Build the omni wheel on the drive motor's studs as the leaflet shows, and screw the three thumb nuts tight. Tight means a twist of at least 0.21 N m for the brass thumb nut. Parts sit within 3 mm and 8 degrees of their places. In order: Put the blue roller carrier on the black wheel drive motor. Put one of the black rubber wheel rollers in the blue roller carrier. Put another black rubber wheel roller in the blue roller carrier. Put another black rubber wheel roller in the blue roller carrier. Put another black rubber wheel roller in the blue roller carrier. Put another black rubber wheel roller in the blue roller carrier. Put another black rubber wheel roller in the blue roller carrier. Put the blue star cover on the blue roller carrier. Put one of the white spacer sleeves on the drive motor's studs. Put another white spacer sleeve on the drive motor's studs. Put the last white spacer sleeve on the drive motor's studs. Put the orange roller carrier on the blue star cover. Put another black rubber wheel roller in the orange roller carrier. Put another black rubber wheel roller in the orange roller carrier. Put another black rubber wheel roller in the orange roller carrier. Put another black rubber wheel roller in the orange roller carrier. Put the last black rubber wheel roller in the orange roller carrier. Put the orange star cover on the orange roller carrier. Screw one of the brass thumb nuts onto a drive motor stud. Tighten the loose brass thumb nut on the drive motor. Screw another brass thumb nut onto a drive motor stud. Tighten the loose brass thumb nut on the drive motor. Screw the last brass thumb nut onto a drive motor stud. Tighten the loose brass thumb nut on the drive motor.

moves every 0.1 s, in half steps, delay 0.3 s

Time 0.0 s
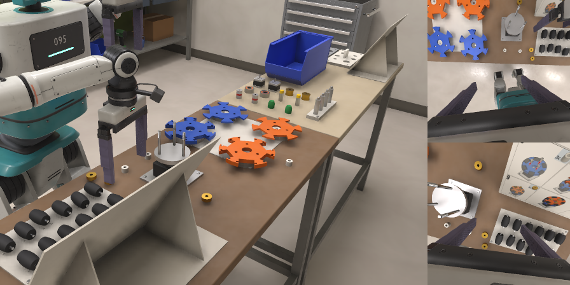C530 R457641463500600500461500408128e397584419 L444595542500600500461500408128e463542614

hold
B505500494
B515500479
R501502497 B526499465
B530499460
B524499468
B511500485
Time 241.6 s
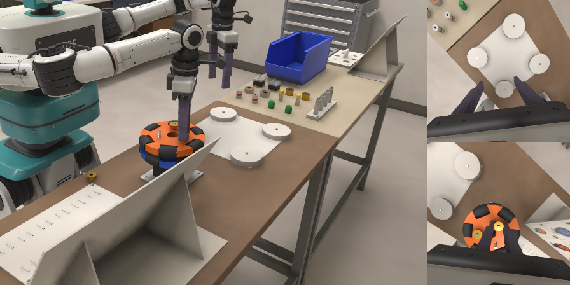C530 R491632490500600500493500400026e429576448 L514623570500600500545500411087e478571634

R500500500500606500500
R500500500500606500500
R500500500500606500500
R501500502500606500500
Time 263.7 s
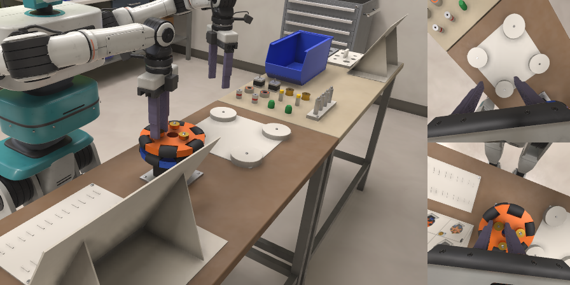C530 R474631490500600500528500596034e421566437 L514623570500600500545500411087e478571634

R501502502500396500500
R500500500500396500500
R500500500500396500500e499504498
R500500500499396498500
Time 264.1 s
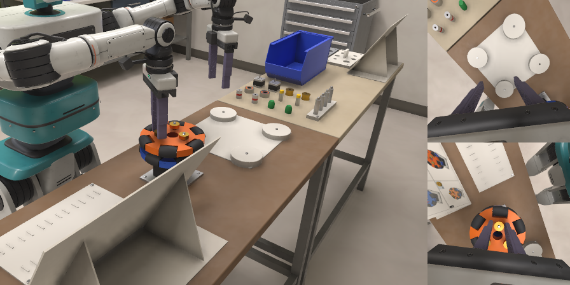C530 R474631490500600500450500586034e421569437 L514623570500600500545500411087e478571634

R500500500499396498500
R500500500500396500500
R500500500498396501500
R500500500498396501500
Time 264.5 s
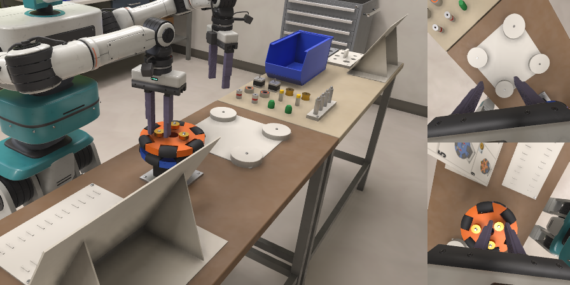C530 R474631490501600500403500524034e422571437 L514623570500600500545500411087e478571634

R500500500500396500500
R500500500500396500500
R500500500500396500500
R500500500500396500500
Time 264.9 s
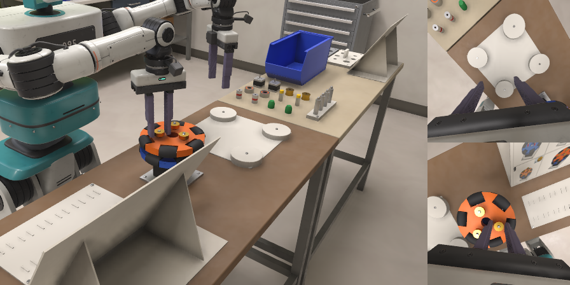C530 R474631490500600500416500446034e422574437 L514623570500600500545500411087e478571634

R500500500498396501500
R500500500498404501500
R500500500500440500500
hold
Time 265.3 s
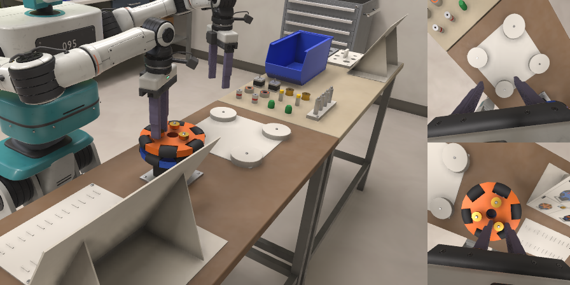C530 R474631490500600501480501402034e423576437 L514623570500600500545500411087e478571634

hold
R501500502500500500480
hold
R500500500
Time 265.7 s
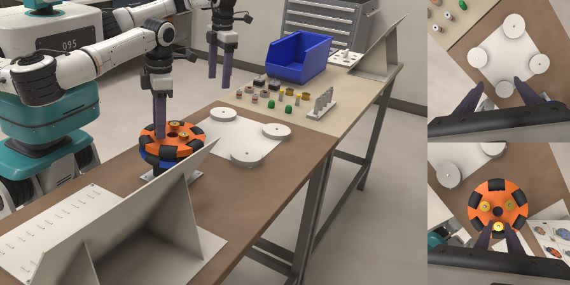C530 R474631490500600500527500404034e423577437 L514623570500600500545500411087e478571634

hold
hold
hold
R499500498500508500500
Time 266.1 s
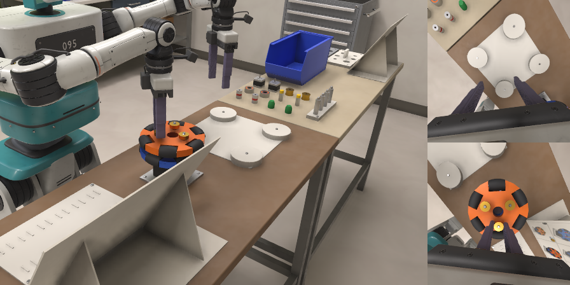C530 R474631491500600500527500404026e423577437 L514623570500600500545500411087e478571634

R499500498500546500500
R500500500500586500500
R498500501500602500500
R498500501500604500500
R498500501500606500500e498486501
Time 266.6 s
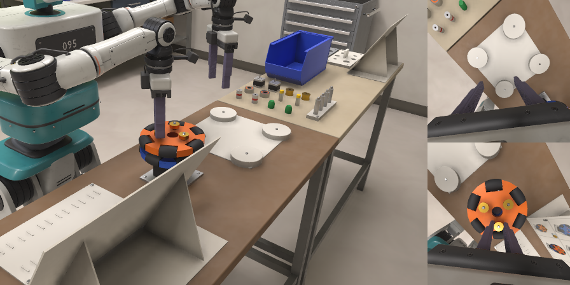C530 R474631491500600500512500401026e423577437 L514623570500600500545500411087e478571634

R498500501500606500500
R498500501500604500500
R498500501500604500500
R501500502500606500500
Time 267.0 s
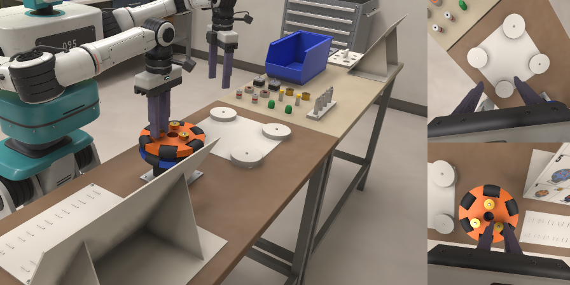C530 R474631490500600500437500423026e423575437 L514623570500600500545500411087e478571634

R501500502500606500500
R501500502500606500500
R501500502500606500500
R501500502502606499500e496484500
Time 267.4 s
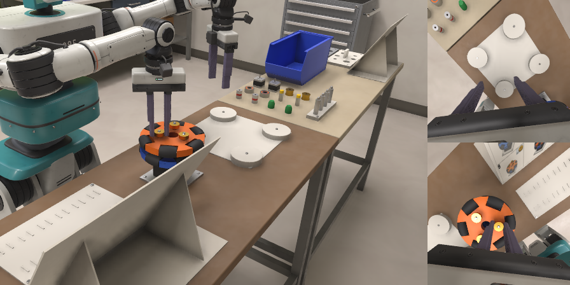C530 R474631490500600500400500493026e422573437 L514623570500600500545500411087e478571634

R501500502502604499500
R503500501500604500500
R503500501500606500500
R503500501502606499500
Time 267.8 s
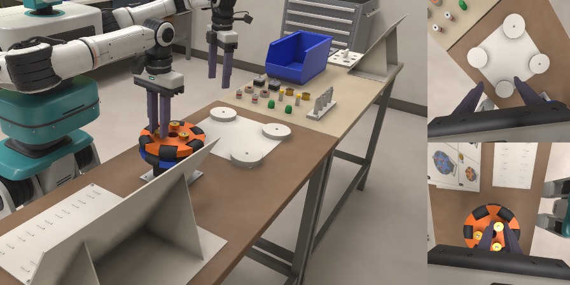C530 R474631490500600500427500568026e421570437 L514623570500600500545500411087e478571634

R503500501502606499500
R502500499500606500500
R502500499500606500500
R502500499499606498500
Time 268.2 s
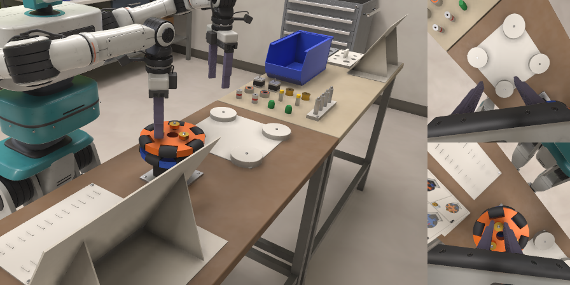C530 R474631491500600500499500600026e421567438 L514623570500600500545500411087e478571634

R502500499499606498500e493476505
R502500499500606500500
R502500499500604500500
R501500497500604500500
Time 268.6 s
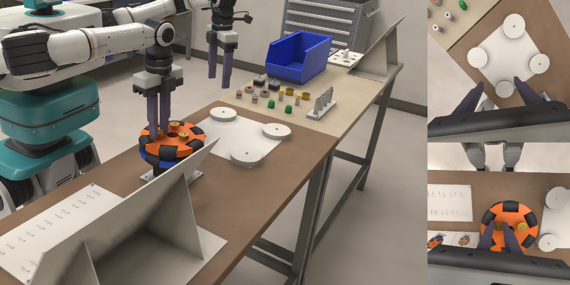C530 R474631491500600500572500569026e420564438 L514623570500600500545500411087e478571634

R501500497500598500500
R501500497500562500500
hold
hold
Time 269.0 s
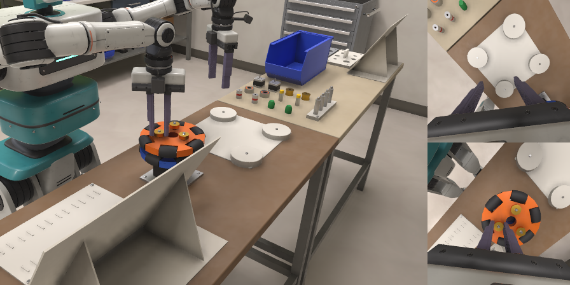C530 R474631491500600500600500496026e419559440 L514623570500600500545500411087e478571634

hold
R499500498500500500510
R499500498500500500508
hold
hold
